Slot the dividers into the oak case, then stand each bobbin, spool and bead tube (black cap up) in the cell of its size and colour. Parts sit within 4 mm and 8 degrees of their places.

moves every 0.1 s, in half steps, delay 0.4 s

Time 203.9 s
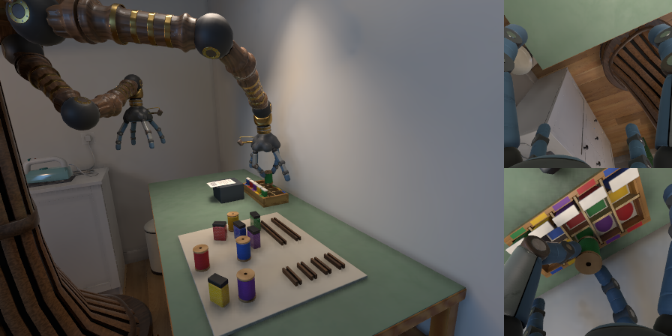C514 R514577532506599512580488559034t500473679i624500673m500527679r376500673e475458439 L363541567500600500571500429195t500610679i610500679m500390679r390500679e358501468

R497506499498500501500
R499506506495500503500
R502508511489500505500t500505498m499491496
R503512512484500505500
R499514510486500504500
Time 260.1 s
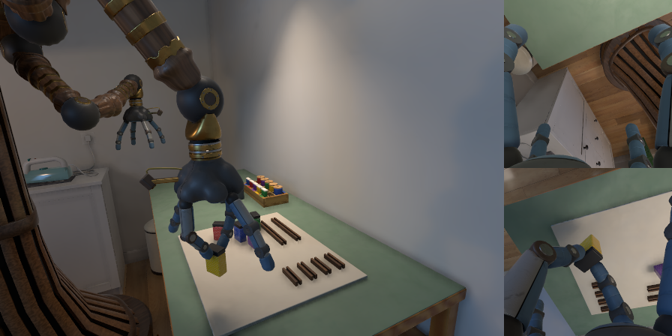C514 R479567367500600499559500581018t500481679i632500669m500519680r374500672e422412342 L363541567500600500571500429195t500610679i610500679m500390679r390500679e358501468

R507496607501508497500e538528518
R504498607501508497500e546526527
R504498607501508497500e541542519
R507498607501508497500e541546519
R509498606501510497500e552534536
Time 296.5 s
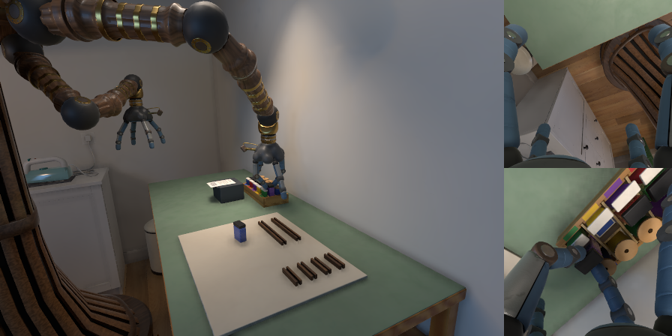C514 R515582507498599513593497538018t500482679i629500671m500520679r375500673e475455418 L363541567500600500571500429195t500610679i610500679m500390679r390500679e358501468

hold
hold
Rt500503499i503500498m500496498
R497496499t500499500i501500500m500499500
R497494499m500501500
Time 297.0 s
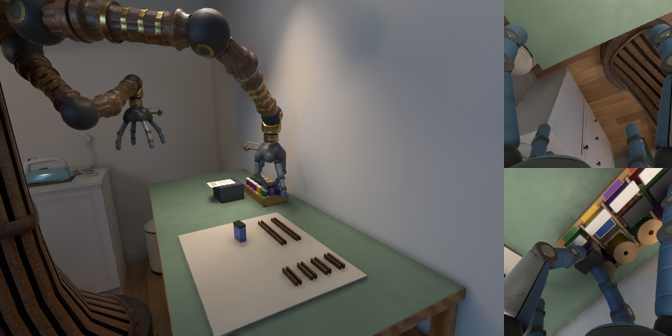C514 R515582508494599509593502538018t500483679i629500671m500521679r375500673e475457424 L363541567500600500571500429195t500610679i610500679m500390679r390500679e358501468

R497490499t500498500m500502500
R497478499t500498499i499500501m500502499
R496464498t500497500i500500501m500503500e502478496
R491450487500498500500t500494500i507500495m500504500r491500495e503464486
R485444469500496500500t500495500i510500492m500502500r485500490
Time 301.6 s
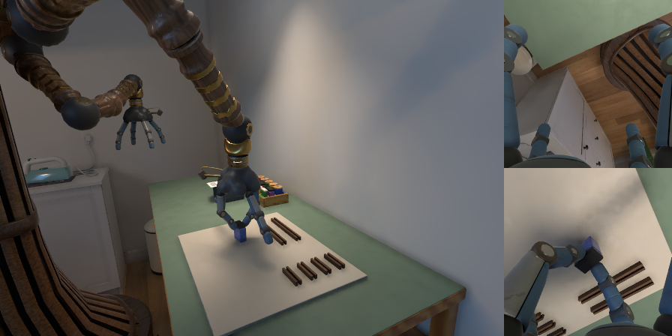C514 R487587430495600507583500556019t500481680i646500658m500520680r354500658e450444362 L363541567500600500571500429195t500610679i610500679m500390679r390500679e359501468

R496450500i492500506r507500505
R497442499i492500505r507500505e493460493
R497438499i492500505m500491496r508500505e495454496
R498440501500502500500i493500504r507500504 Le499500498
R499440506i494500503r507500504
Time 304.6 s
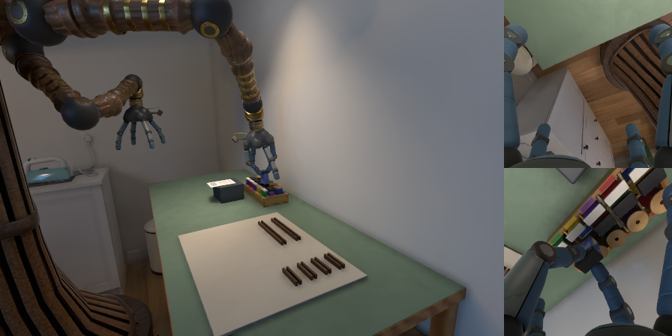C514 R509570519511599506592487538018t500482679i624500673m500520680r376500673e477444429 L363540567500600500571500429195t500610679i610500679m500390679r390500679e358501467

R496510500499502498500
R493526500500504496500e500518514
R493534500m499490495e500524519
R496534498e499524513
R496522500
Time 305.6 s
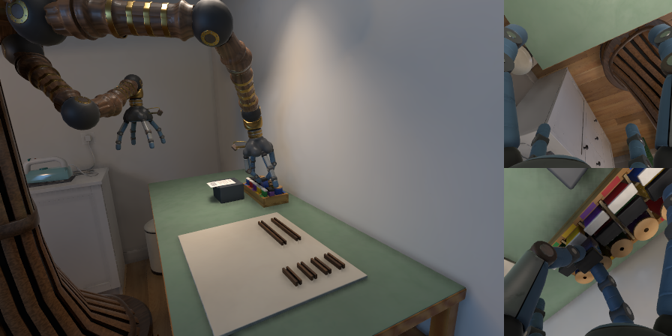C514 R508578519513599505592486536018t500481679i624500673m499519680r376500673e476449432 L363541567500600500571500429195t500610679i610500679m500390679r390500679e358501468

R509508499503500512500
R511508498504500517500
R509506496504500517500
R505504497502502511500
R500500500500502504500
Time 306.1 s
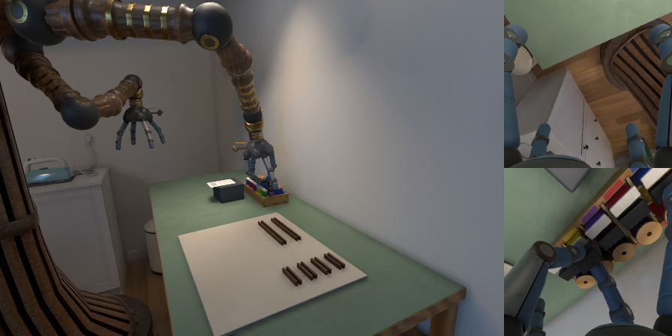C514 R509581519508600506593491536018t500481679i624500673m499519679r376500673e476453432 L363541567500600500571500429195t500610679i610500679m500390679r390500679e358501468

hold
hold
hold
R499498498t500504498m500492496
R499496498t500501500m500497499
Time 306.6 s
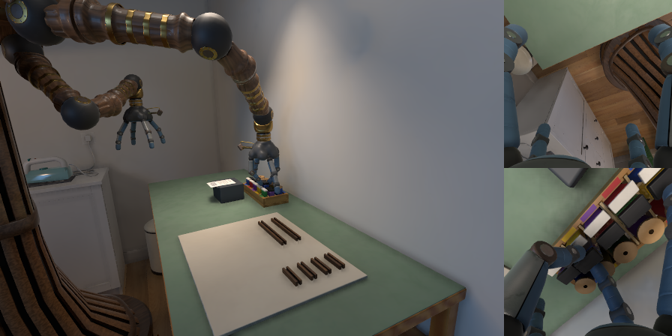C514 R510582519499600507594499535018t500482679i624500673m499519680r376500673e476457432 L362541567500600500571500429195t500610679i610500679m500390679r390500679e358501468

Rt500499500m500501500
R497492499t500499500m500502500
R497482499t500498499
R498470501t500498499m500502499
R496454500t500495500i505500497m500505500r495500497e504476500
R494440499t500496500i513500491m500504500r488500492e505460497
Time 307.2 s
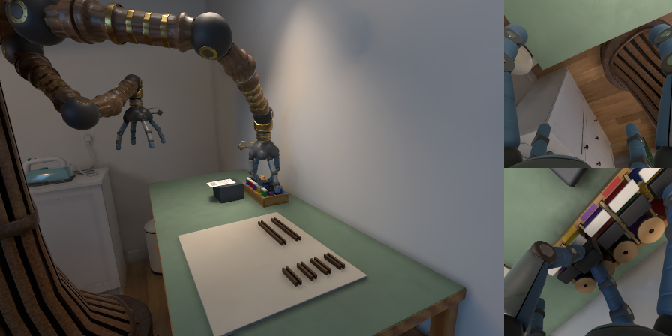C514 R510581519499600507594499535021t500480680i624500673m499521680r376500673e476457431 L363541567500600500571500429195t500610679i610500679m500390679r390500679e358501468

R493424497i516500489r483500489
R488414496i515500489r484500489
R480412491i511500492m501500499r489500492e502448477
R474416486i507500495e497442473
R464428481r497500497
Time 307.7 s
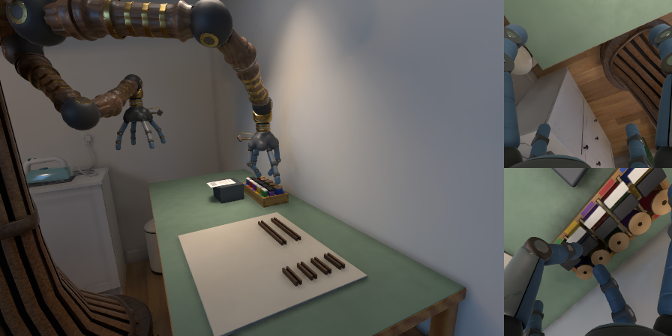C514 R510570519499600507594498535030t500475679i631500669m499525679r369500668e476450429 L363541567500600500571500429195t500610679i610500679m500390679r390500679e358501468

R459440477i501500499
R465458482i502500498
R476474489
R487488494
hold
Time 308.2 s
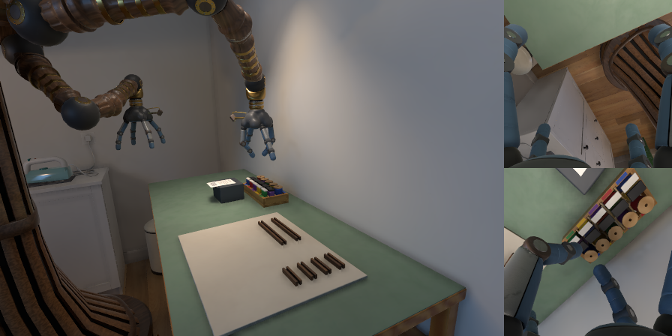C514 R503549515500600508594498535030t500475679i644500659m500525678r355500658e476434421 L363541567500600500571500429195t500610679i610500679m500390679r390500679e358501468

hold
hold
hold
hold
hold
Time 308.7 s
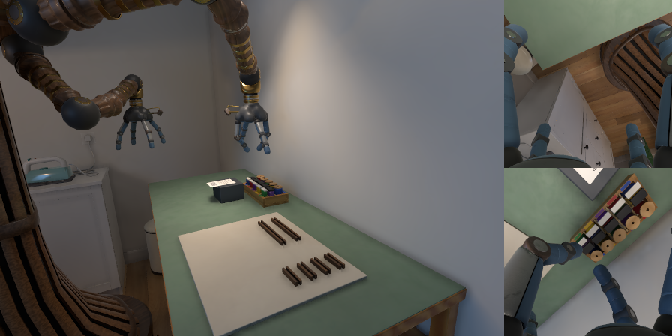C514 R500544513499600507594498535030t500475679i644500659m500525678r354500657e475429416 L363541567500600500571500429195t500610679i610500679m500390679r390500679e358501468

hold
hold
hold
hold
hold
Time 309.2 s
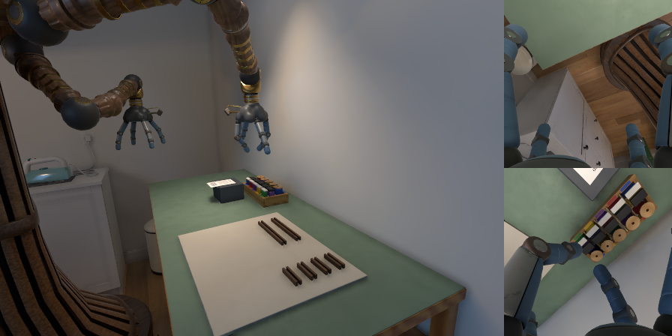C514 R500544513499600507594498535030t500475679i644500659m500525678r354500657e475429416 L363541567500600500571500429195t500610679i610500679m500390679r390500679e358501468

hold
hold
hold
hold
hold
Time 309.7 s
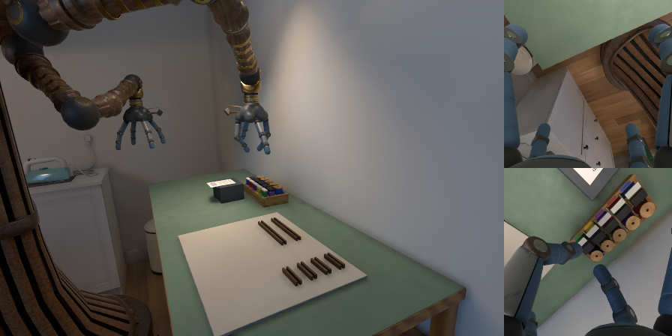C514 R500544513499600507594498535030t500475679i644500659m500525678r354500657e475429416 L363541567500600500571500429195t500610679i610500679m500390679r390500679e358501468

done
